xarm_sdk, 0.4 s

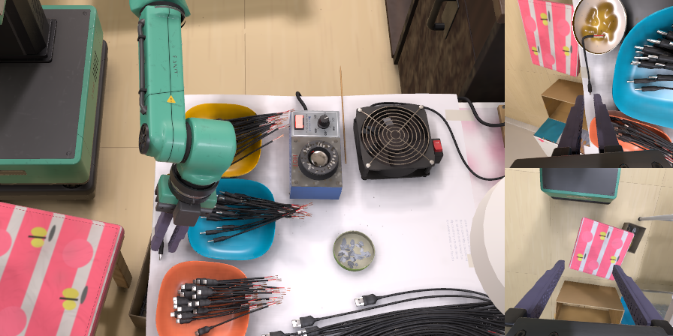R 420 73 124, 0 0 -100, 0 100 0, 80. L 531 429 39, 28 -33 -90, -2 94 -35, 16. Camera 925 549 1100, -44 1 -90, 1 100 1
right.set_servo_cartesian([420.3, 72.5, 123.6, -179.9, -0.2, -180.0])
right.set_gripper_position(850)
left.set_servo_cartesian([530.9, 429.1, 38.7, -158.7, 14.8, -173.0])
left.set_gripper_position(166)

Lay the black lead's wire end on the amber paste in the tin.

right.set_servo_cartesian([420.4, 72.5, 123.5, -180.0, -0.1, -180.0])
left.set_servo_cartesian([520.8, 440.9, 96.9, -158.8, 14.8, -173.0])
